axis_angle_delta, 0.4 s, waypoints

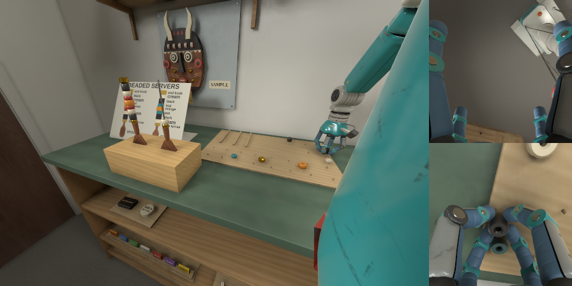R 135 -756 821, 0 1 -100, 99 -17 0, 19, tips 0 -17 123, 14 0 124, 0 15 123, -17 0 124. L 454 161 1274, 0 0 -100, 0 -100 0, 126, tips 0 73 123, 73 0 123, 0 -73 123, -73 0 123. Base. Head -49 26. Camera 137 -69 1103, 59 -68 -44, -75 -66 0

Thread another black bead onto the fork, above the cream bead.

right position: 0.1 0.1 1.1; rotation: -0.16 -0.52 0.84 0.2; gripper: 0.1; thumb: 0.0 0.6 -0.2; index: -1.1 0.0 -0.5; middle: 0.0 -0.9 -0.4; ring: 1.1 0.0 -0.5
left position: -0.1 -0.1 0.1; rotation: 0.39 0.43 0.82 0.3
base: 0.0 0.0 0.1
